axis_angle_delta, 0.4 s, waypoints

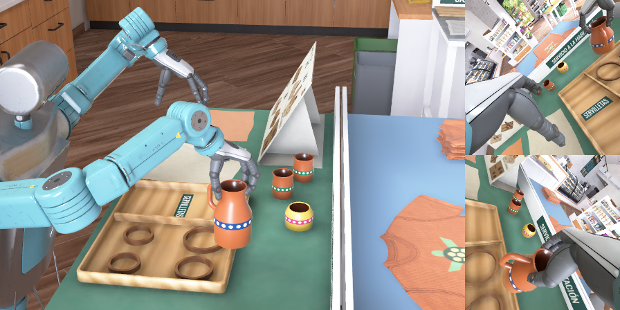R 663 -75 185, 0 0 -100, 79 61 0, 44, tips 16 14 124, 21 72 125, 3 75 125. L 483 229 265, 0 0 -100, -100 0 0, 96, tips 15 12 123, 21 -106 124, 4 -106 125. Base. Camera 851 -1313 866, -14 89 -43, 99 15 -1

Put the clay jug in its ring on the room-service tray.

right position: -4.8 3.9 1.2; rotation: 0.00 0.02 1.00 16.7; gripper: 3.0; thumb: 0.1 3.4 -0.8; index: -0.1 -2.2 -0.7; middle: 0.2 -1.5 -0.4
left position: 0.0 0.0 0.0
base: 0.0 0.0 0.0
